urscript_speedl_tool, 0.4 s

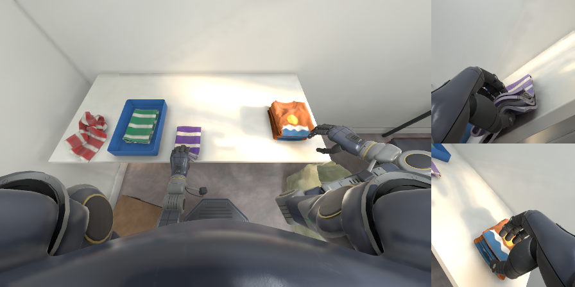R 387 489 263, -19 93 32, -46 -37 81, 44, tips 15 17 125, 21 76 125, 4 76 126, -13 77 122, -28 79 109. L -134 626 276, -1 71 70, 0 70 -71, 30, tips 15 -23 124, 21 -70 125, 4 -68 126, -13 -69 122, -28 -72 109. Base. Head 0 62. Camera 666, 0 88 47, 100 0 0

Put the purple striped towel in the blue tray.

speedl(in_tool([0.000, 0.000, 0.000, 0.00, 0.00, 0.00]), a=5) # right
rq_move(137) # right
set_thumb([0.000, 0.000, 0.000]) # right
set_index([0.000, 0.000, 0.000]) # right
set_middle([0.000, 0.000, 0.000]) # right
set_ring([0.000, 0.000, 0.000]) # right
set_little([0.000, 0.000, 0.000]) # right
speedl(in_tool([0.001, 0.008, 0.004, -0.08, 0.00, 0.00]), a=5) # left
rq_move(210) # left
set_thumb([0.000, -0.012, 0.000]) # left
set_index([0.000, 0.013, 0.000]) # left
set_middle([0.000, 0.019, 0.000]) # left
set_ring([0.000, 0.016, 0.000]) # left
set_little([0.000, 0.016, 0.000]) # left
set_base([0.000, 0.000, 0.000])
set_head([0.00, 0.00])
